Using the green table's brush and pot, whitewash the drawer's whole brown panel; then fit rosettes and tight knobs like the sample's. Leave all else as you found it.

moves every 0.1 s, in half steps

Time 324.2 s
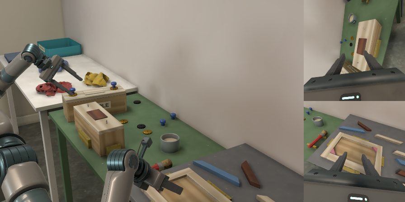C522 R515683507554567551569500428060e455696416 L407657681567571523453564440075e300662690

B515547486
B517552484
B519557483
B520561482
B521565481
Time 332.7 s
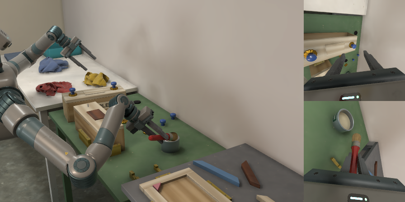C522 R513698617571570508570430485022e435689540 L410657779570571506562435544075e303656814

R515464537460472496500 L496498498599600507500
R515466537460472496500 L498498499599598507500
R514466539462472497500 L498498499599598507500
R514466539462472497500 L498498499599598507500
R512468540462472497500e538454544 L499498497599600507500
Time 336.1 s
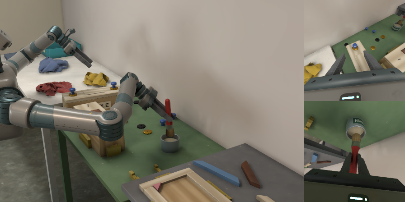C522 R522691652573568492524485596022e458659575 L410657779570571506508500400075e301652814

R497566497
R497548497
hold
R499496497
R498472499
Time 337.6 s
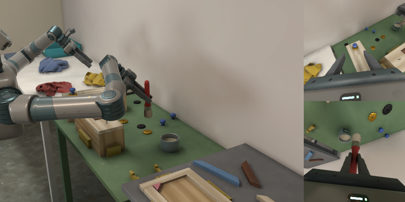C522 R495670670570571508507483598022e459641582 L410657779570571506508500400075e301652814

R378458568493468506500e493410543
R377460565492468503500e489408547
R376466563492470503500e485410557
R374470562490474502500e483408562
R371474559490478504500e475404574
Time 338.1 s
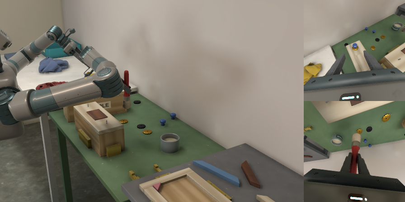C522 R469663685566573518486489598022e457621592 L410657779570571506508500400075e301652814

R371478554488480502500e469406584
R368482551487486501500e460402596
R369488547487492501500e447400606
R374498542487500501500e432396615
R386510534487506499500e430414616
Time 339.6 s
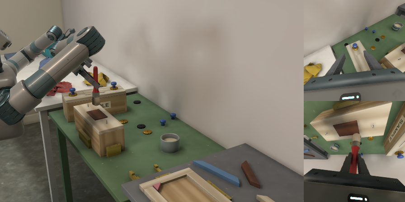C522 R431664698565575508484503599022e436588628 L410657779571571506508500400075e301652814

R500526494
R500530494
R500526496
R497520497
R499514497
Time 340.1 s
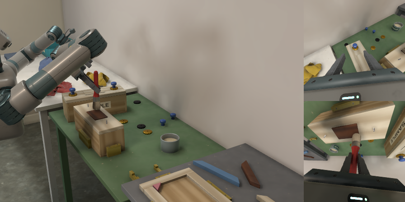C522 R431670698565575508484503599022e437591630 L410657779570571506508500400075e301652814

R499510497
hold
hold
hold
R506504485
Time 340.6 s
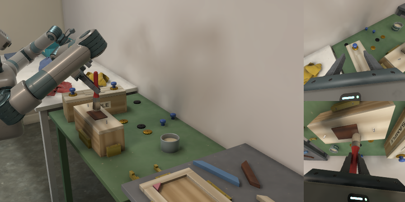C522 R431670698566575508484503599022e438591630 L409657779571571506508500400075e301652814

R514502471
R524502454
R529502443
R533502438498502499500 L500496496
R534502436
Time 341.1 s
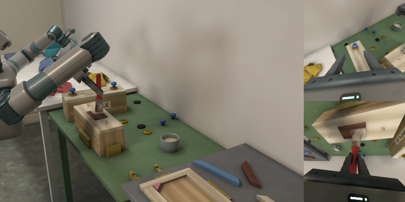C522 R436670689566575509484502599022e441592621 L410657779571571506508500400075e301652814

R534502436
R531502437e515506433
R522502438e511504437
R511502444e506502450
R489502465e501498483
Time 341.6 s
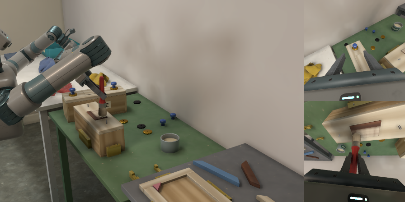C522 R441670677566575509484502599022e444593607 L410657778571571506508500400075e301652814

R471502492e495492517
R461502520e490490550
R461502540e485492565
R463502552e486496570
R466504555e483498571
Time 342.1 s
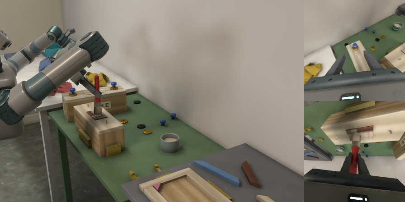C522 R434670683566574507485504599022e441591616 L410657779570571506508500400075e301652814

R465504557
R464504554
R460504548
R457504534
R465504505
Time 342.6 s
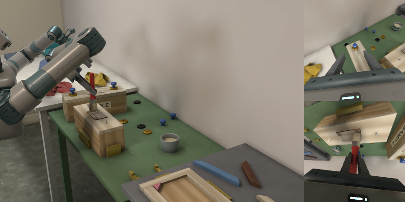C522 R426670693567574508485503599022e436589630 L410657779570571506508500400075e301652814

R478504475
R499504452
R519504441
R529504436
R534504436
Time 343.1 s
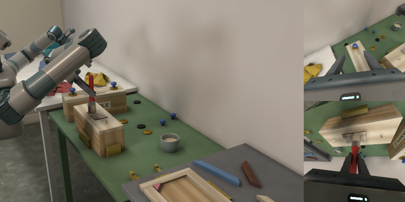C522 R428670684566575509484502599022e438589623 L410657779571571506508500400075e301652814

R534502436e521506429
R534502436e517506429
R529502441
R525502450
R517502466
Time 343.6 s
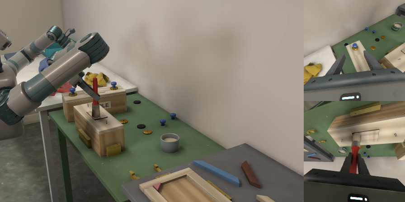C522 R434670673566575509484502599022e442590608 L410657779571571506508500400075e301652814

R509502480
hold
hold
hold
hold
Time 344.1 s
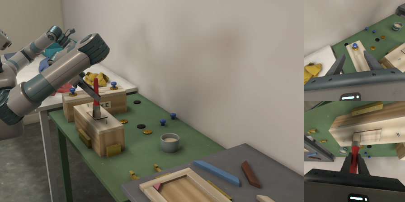C522 R435670672566575509485502599022e443591606 L410657779570571506508500400075e301652814

R500492494 L500498494
R500480496500502500500 L503500493499498502500
R502466496506506500500 L507504488497494503500
R503460497513512501500 L514508482496490505500
R507468494521520502500 L519514475495488507500
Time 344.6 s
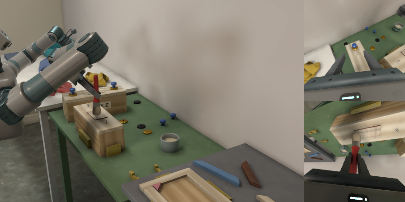C522 R435665672566575509489498599022e442589603 L411658777569572507512498401075e304652814

R512478492527528503500 L523518471495488507500
R518490488533532505500 L525520471495490507500
R523494488533532503500e508512464 L526520470496490505500
R526498485535532504500e510516461 L526518470496490505500
R527500483535532504500 L524518469498488504500
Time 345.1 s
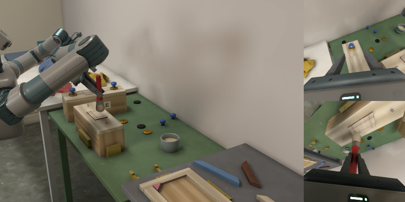C522 R440664670566575511512475596022e443590597 L417663771565575510520495402075e316653813

R529502482534534506500 L523518471498488504500
R532504481534534506500 L524520469498490504500
R535506478534534506500 L526520470497490503500
R536508476534532506500 L526520470497490503500
R538508472534532506500 L525520471498488504500
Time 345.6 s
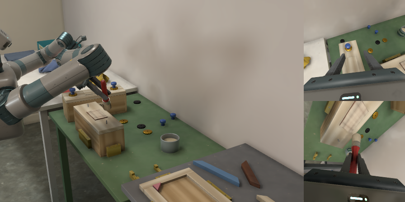C522 R447665666565575514536453581022e446597587 L423667765562577513528494404075e328654811

R540510471534532508500 L524520469498488504500
R542512468534532508500 L523520471498488504500
R545514465534532508500e506546429 L523522471498490504500
R547518461534532508500 L525522471498490504500
R550520458536532508500 L525522471499490502500
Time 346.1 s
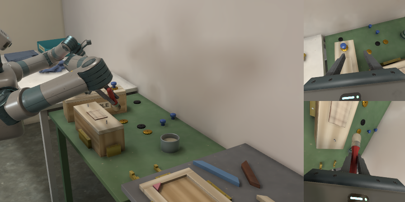C522 R457668659564575517556439556022e448606572 L428672759558579517536494407075e339655807

R553524453536532508500 L524522473499490502500
R557528448535532510500 L524522473499490502500e539498484
R559532442533532510500 L524522473499490502500e537486483
R561536437535532510500 L524520473499490502500e537486483
R563540429535530510500 L522522473499490502500e542492478
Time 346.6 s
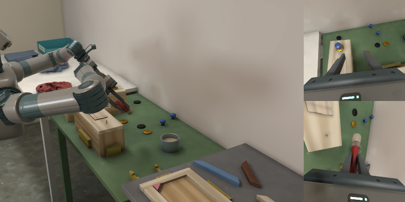C522 R470675648563575521571434524022e446620553 L434677754556580521543494410075e348654803

R566544421534530512500 L522522473499490502500
R565548417534530512500 L522524474499490502500e536494481
R563552412534532512500 L522526474499490502500e534484482
R559554412534532512500 L523524477499490502500
R553554411532532511500 L523524477499490502500
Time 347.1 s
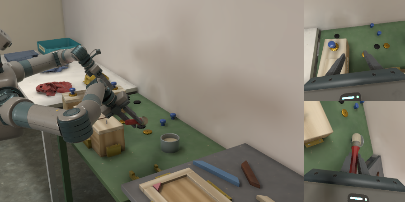C522 R484687630561575526579440490022e435637530 L439683748553581525550494414075e357652799

R547552415532532511500 L523526477499490502500
R542552420533532510500 L522528479499490502500e533498479
R536548426535532510500 L520528478499492502500e531486478
R530546430534532512500 L520526478499492502500e530484480
R523542436534532512500 L520528478499492502500
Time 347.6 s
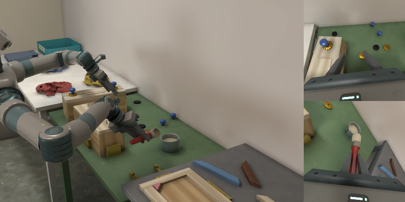C522 R493698613561574530578453457022e421646515 L444689743549582528556495417075e364651794

R520538443532532511500 L519528480499492502500
R517534451532532511500 L519530480501492503500
R513532453531532513500 L519532482502492501500
R511530459531532513500 L519532480502494501500
R508530460531532513500 L519532482500494500500
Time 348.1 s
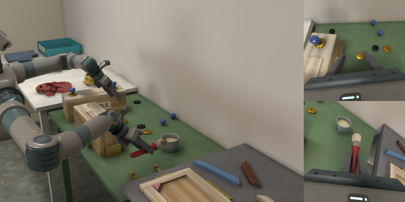C522 R497706602561572533568474431022e412651508 L449696739546583531560496420075e371653788

R505526467532532511500 L516532483499494502500
R504526471532532511500 L515534485499492502500
R502528479529528512500 L515536485501494503500
R500534485526524511500 L514538487501494503500
R498544490518516508500 L512538488501496503500
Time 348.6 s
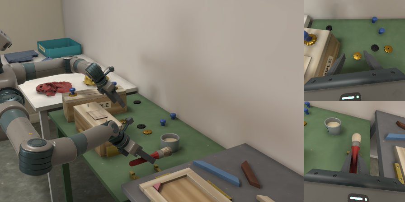C522 R498713597562570535552497415022e407652505 L453704736543584534564498423075e377657783

R495552496511510505500 L510538491501494503500
R496552498 L508540492
R498546499 L508542492499496502500
R498538499 L504540495
R496532500 L502538496501498503500
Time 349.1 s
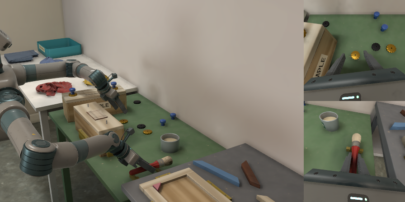C522 R498724597562570536550500413022e408653506 L455713734541584535567499425075e379662780

R496524500 L499530497
R497514501 L499520497
L498510499
R497500501
hold
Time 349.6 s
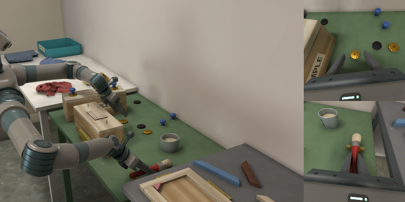C522 R498727597562570536550500413022e409654506 L455717734540584536567500426075e380665779

hold
hold
hold
hold
L498498504
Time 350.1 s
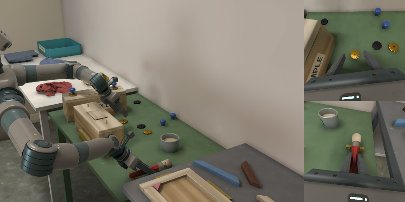C522 R498727597562570536550500413022e409654507 L455717734540584536567500426075e380665779

R498496504
hold
L497498501
hold
hold
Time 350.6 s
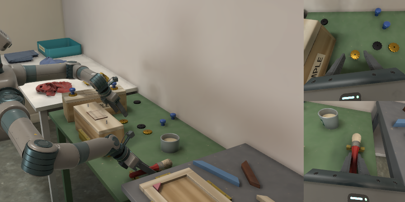C522 R498727597562570536550500413022e409654507 L455717734540584536567500426075e380665779

L502510505
L509524510
L515540515
L517548516
L514546513
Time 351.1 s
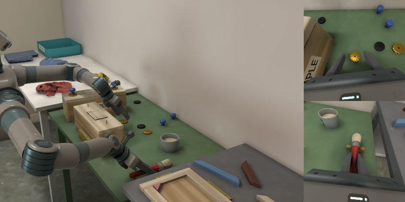C522 R498727597562570536550500413022e409654507 L458724736539585536567500426075e379668779

L508540508
L503528503
L499518502
L499508502
L497504501
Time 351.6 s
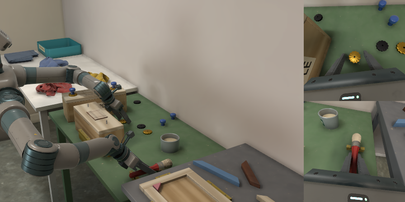C522 R498727597562570536550500413022e409654507 L459729737540584536567500426075e379671779

hold
hold
hold
R498496499500500500540 L497498501500498500460
R498496499500500500540 L497498501500498500460
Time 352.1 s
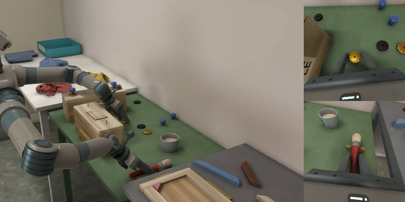C522 R498727597562570536550500413049e409654507 L459729737539584536567500426047e379671779

R498498499500500500540 L498498499500500500460
R497498501500500500512 L498498499500500500490
R497496501 L497496501500500500490
R497486501 L497488501500500500490
R497472501 L497476501
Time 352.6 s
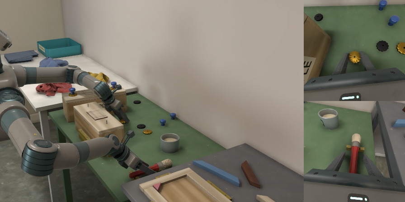C522 R498726597562570536550500413074e409653507 L459729737539585536567500426047e379671779

R496448505501498498500 L497454501
R497428512498496499500 L498434499
R500422535496488498500 L494414498
R504424562494480498500e539486521 L490406493
R508440594494472498500e564480540 L485398489500502500500e506462500
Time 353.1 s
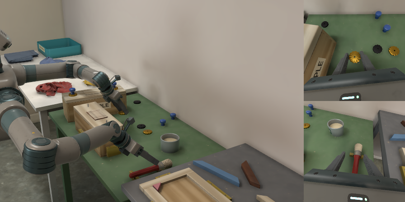C522 R498712603559570539557498418074e410652507 L458713736539585536567500426047e380664779

R509454617494470500500e583476557 L477398482e508428501
R509466632496470500500e594476570 L467402475500502500500e504400500
R507472638496472498500 L457406469502502501500e505378498
R504478639496474498500 L445418460e500376494
R503482642498476499500 L434428455499504502500e497380488
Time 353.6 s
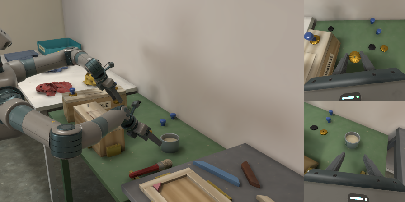C522 R500706631550572548573495431074e428647521 L451694730540584536566501425047e381643779

R503486642500478500500 L425440451e493390486
R500488643500480500500 L420448449499502502500e493398482
R497494640500482500500 L413460448e494410478
R493498640502482501500 L410468447501502503500e494412474
R488502641502484501500 L407476448e495418470
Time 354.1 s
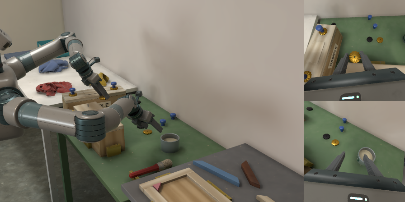C522 R501705662542572555582496443074e445644542 L434685719541584535564501423047e379621775

R485506639502484501500 L405482447e501434468
R478512639502484501500 L404490451e502446468
R472522634503484503500 L403496453498500499500e500440463
R464534622503484503500 L405502458e502444460
R458544604503484503500 L410508462
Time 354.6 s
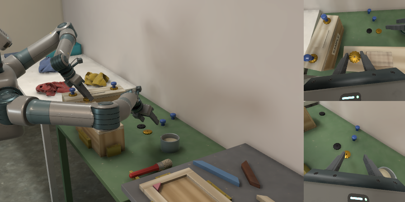C522 R496710690533572560588499453074e455645565 L414683708542584535564501423047e379607767

R460546574503486503500 L426512469
R467538547502488501500 L448512478497498501500
R479522524 L471508488
hold
hold
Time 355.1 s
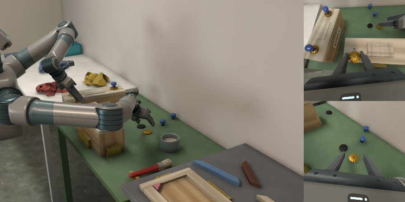C522 R491716698529572563591500459074e458650573 L405685705541584535564500424047e381604762

hold
R497498501
hold
L504500506
L514502513
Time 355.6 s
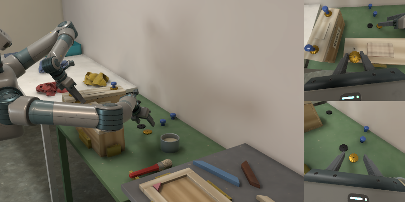C522 R491716698529572563591500459074e458650574 L406685705541585534564500423047e381604762

L529506525
L541508537
L543512538
L532514531
L519516517
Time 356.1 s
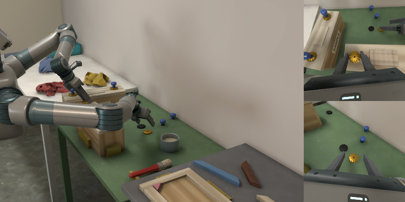C522 R491716698529572563591500459074e458650573 L414688712540585534565500424047e379609769

L508516508
L501516503
L497512501
L498508499
hold
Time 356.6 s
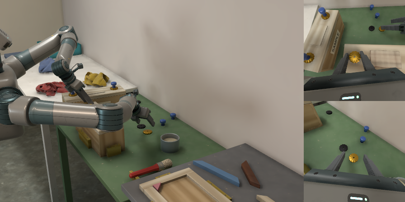C522 R491716698529572563591500459074e458650573 L415691712541585534564500424047e379612770

hold
hold
L497504501
L497510501
L497516501
